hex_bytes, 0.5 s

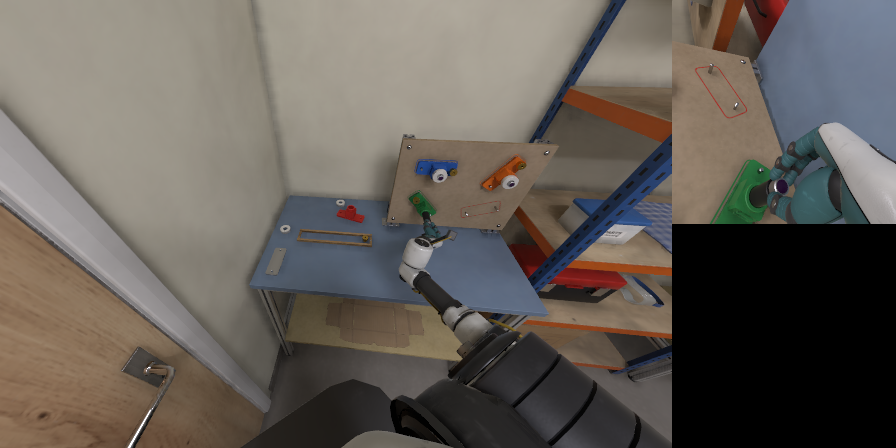R 349 568 622, 12 -3 99, 71 70 -6, 11, tips 15 32 124, 24 57 126, 6 59 125, -10 43 56, -22 42 51. Base. Head -30 42. Camera 1544, 0 67 74, 100 0 0

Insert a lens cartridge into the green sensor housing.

7FF7FA898800800800FFF800800800800800800800800800800800800800800800800800800800800
